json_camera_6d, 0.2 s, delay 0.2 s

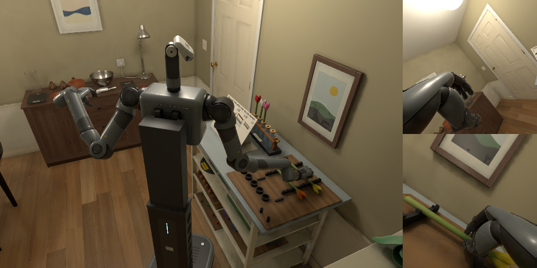R 643 265 1643, 41 55 73, 80 -60 0, 7, tips 17 35 123, 25 59 125, 6 60 124, -13 40 61. L -645 -201 1578, 15 36 92, -22 92 -33, 45, tips 17 -16 123, 26 -77 124, 6 -77 124, -13 -41 67. Base. Camera 1186, 0 -83 -56
{"right": {"position": [0.643, 0.265, 1.643], "rotation": [-0.436, -0.586, 0.683, 0.801, -0.598, -0.001], "gripper": 0.007, "thumb": [0.017, 0.035, 0.123], "index": [0.025, 0.059, 0.125], "middle": [0.006, 0.060, 0.124], "ring": [-0.013, 0.040, 0.061]}, "left": {"position": [-0.645, -0.201, 1.578], "rotation": [0.965, 0.149, -0.216, -0.216, 0.920, -0.326], "gripper": 0.045, "thumb": [0.017, -0.016, 0.123], "index": [0.026, -0.077, 0.124], "middle": [0.006, -0.077, 0.124], "ring": [-0.013, -0.041, 0.067]}, "base": [0.000, 0.000, 0.000]}

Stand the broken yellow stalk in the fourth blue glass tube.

{"right": {"position": [0.644, 0.227, 1.619], "rotation": [-0.437, -0.585, 0.684, 0.801, -0.598, 0.000], "gripper": 0.000, "thumb": [0.019, 0.049, 0.118], "index": [0.024, 0.050, 0.122], "middle": [0.006, 0.054, 0.121], "ring": [-0.013, 0.041, 0.058]}, "left": {"position": [-0.645, -0.201, 1.578], "rotation": [0.965, 0.150, -0.216, -0.216, 0.920, -0.326], "gripper": 0.045, "thumb": [0.017, -0.015, 0.124], "index": [0.026, -0.077, 0.124], "middle": [0.006, -0.077, 0.124], "ring": [-0.013, -0.041, 0.067]}, "base": [0.000, 0.000, 0.000]}
